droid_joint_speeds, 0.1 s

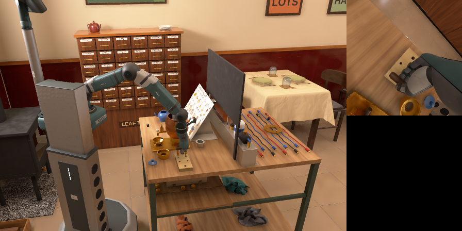R joints 82 58 77 44 68, 175 -574 88, 52 29 -80, -70 -39 -60, 12, tips 16 33 124, 21 61 125, 4 61 125. Torso joints 703. Base. Camera -1167 -1005 974, 85 31 -43, 34 -94 -1

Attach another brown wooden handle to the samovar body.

[0.00, -0.09, 0.01, 0.07, 0.00, 1.00, 0.000, 0.000, 0.000, 0.000, 0.000, 0.000, 0.000, 0.000, 0.000, 0.000, 0.000, 0.000, 0.00]
